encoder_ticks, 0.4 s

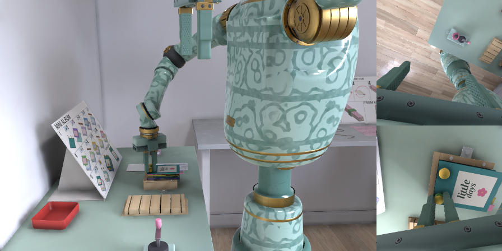R joints 58 54 -102 102 75 -67 -22, 340 -282 852, 1 0 -100, -98 -20 -1, 17. L joints -3 140 11 122 159 -80 53, 333 318 1291, 0 0 -100, 0 -100 0, 110. Torso joints 470. Base. Camera 495 935 1321, -23 -94 -25, -97 24 -1
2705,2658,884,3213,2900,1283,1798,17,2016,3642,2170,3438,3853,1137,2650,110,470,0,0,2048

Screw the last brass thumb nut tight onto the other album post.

2663,2661,940,3209,2897,1256,2371,0,2016,3642,2171,3438,3854,1137,2650,110,470,0,0,2048
